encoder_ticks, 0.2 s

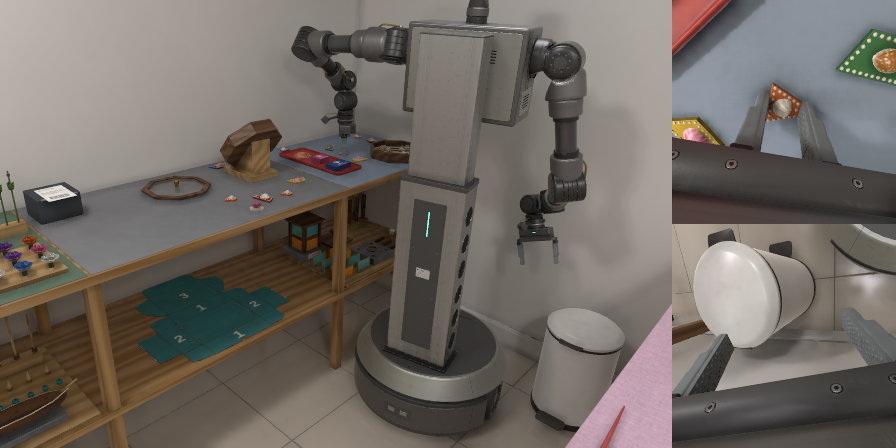R joints 1 13 -23 70 -45 -88 73, 259 -278 534, -29 -31 -90, 8 93 -35, 110. L joints 73 88 -113 110 -52 -13 47, 275 563 797, 0 0 -100, 87 50 0, 30. Torso joints 765. Base. Camera -1621 -518 1423, 79 46 -40, 52 -86 3
2055,2196,1781,2843,1540,1049,2884,110,2881,3049,760,3299,1457,1898,2585,30,765,0,0,2048

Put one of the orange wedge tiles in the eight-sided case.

2055,2196,1781,2843,1540,1049,2884,110,2885,3053,764,3302,1450,1899,2586,27,765,0,0,2048
